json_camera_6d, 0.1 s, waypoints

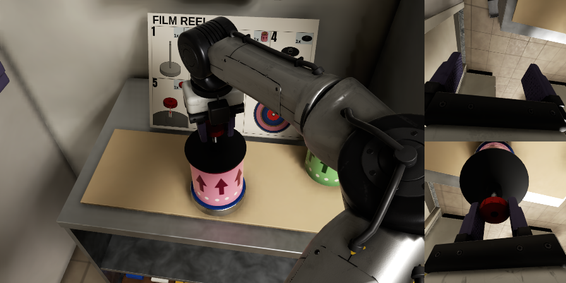R 5 -25 650, 5 66 75, 97 -22 12, 39. L -402 -101 580, 5 66 75, 99 8 -14, 94. Base. Camera 1607, -5 -66 -75
{"right": {"position": [0.005, -0.025, 0.650], "rotation": [-0.245, -0.722, 0.647, 0.968, -0.217, 0.125], "gripper": 0.039}, "left": {"position": [-0.402, -0.101, 0.580], "rotation": [0.151, -0.748, 0.646, 0.987, 0.082, -0.135], "gripper": 0.094}, "base": [0.000, 0.000, 0.000]}

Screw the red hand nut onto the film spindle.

{"right": {"position": [0.004, -0.023, 0.651], "rotation": [-0.246, -0.724, 0.645, 0.968, -0.216, 0.127], "gripper": 0.029}, "left": {"position": [-0.402, -0.101, 0.580], "rotation": [0.151, -0.749, 0.646, 0.987, 0.082, -0.136], "gripper": 0.094}, "base": [0.000, 0.000, 0.000]}
